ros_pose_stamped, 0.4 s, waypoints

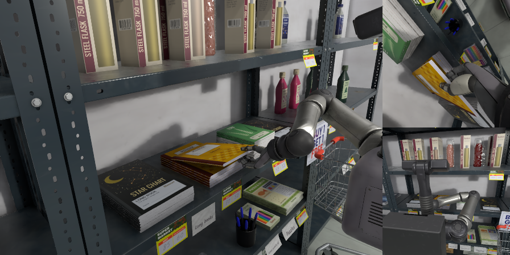R 438 15 103, 99 0 12, 12 0 -99, 5, tips 12 39 103, 15 56 104, 3 57 104, -11 56 101. Base. Camera -22 684 459, 68 -65 -32, -70 -71 -5
pose: {position: {x: 0.4380, y: 0.0152, z: 0.1027}, orientation: {x: -0.470, y: 0.467, z: -0.530, w: 0.530}}
gripper: {position: 0.0045}
thumb: {thumb_x: 0.0120, thumb_y: 0.0390, thumb_z: 0.1026}
index: {index_x: 0.0155, index_y: 0.0556, index_z: 0.1045}
middle: {middle_x: 0.0028, middle_y: 0.0567, middle_z: 0.1041}
ring: {ring_x: -0.0106, ring_y: 0.0557, ring_z: 0.1013}
base: {forward: 0.0000, left: 0.0000, turn_left: 0.000}

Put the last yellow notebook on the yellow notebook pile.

pose: {position: {x: 0.4392, y: 0.0147, z: 0.0809}, orientation: {x: -0.480, y: 0.477, z: -0.520, w: 0.521}}
gripper: {position: 0.0000}
thumb: {thumb_x: 0.0130, thumb_y: 0.0467, thumb_z: 0.0993}
index: {index_x: 0.0165, index_y: 0.0506, index_z: 0.1035}
middle: {middle_x: 0.0028, middle_y: 0.0544, middle_z: 0.1041}
ring: {ring_x: -0.0106, ring_y: 0.0549, ring_z: 0.1014}
